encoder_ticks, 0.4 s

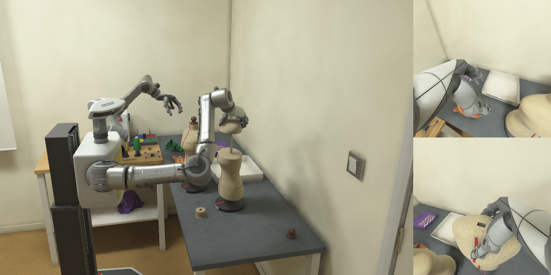R joints 89 29 -30 91 72 -90 77, 666 76 461, -17 58 -80, 98 18 -8, 89, tips 10 -3 134, 25 100 136, 7 104 135, -11 105 131. L joints 144 134 -100 115 -88 86 -116, 405 495 405, 39 -41 -82, -72 -69 1, 59, tips 12 -13 134, 25 -89 136, 7 -88 135, -11 -43 71. Torso joints 595. Base. Camera 363 -1572 985, 10 94 -34, 99 -11 0
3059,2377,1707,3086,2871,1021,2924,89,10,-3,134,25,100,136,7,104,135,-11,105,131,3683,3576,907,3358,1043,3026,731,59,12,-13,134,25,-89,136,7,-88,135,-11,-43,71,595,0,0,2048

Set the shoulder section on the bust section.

3055,2368,1700,3077,2855,1035,2921,74,8,20,135,24,88,136,7,98,135,-11,100,132,3683,3576,908,3358,1043,3026,731,59,12,-13,134,25,-89,136,7,-88,135,-11,-43,71,595,0,0,2048
